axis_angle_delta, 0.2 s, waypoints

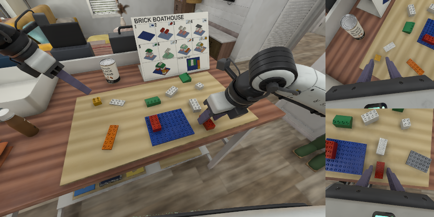R 405 -198 40, 30 7 -95, 22 -98 0, 52. L 527 264 119, 29 -26 -92, -65 -76 1, 44. Base. Camera 148 -6 402, 66 -5 -75, -8 -100 0

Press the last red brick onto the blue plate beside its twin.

right position: 0.0 0.0 -0.8; rotation: 0.54 -0.50 0.68 0.2
left position: 0.0 0.0 0.0
base: -0.1 0.0 0.0
